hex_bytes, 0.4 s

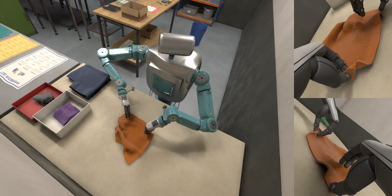R -77 852 515, 11 87 -48, 20 -49 -85, 50, tips 15 15 124, 21 79 126, 4 80 126. L 85 857 391, -1 100 0, 95 1 31, 1, tips 18 -43 123, 21 -60 126, 4 -58 124. Base. Camera 1684, 6 79 61, 100 -7 0

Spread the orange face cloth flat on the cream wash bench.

80080080080080080064280080080080080080080080080074C89B80B806800898FFF8008008007FD80D804805814806800800800
